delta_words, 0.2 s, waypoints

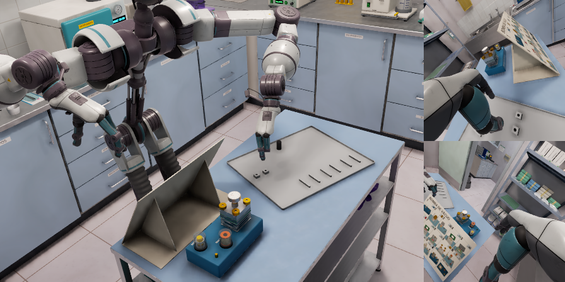R -363 611 1003, 0 100 1, 93 0 -37, 119, tips 21 -14 152, 30 130 154, 6 130 155. L 122 937 1403, -1 100 -1, 22 1 98, 34, tips 21 -21 153, 21 -95 155, 9 -54 93. Base. Camera 1075, -5 53 85, 100 8 0

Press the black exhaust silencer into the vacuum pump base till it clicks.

R right 0 tipaway 0t500500500i500500500m500500500 L right 21 down 16 away 50 ccw 3 close 1t500500500i500500500m500500500 B500500500
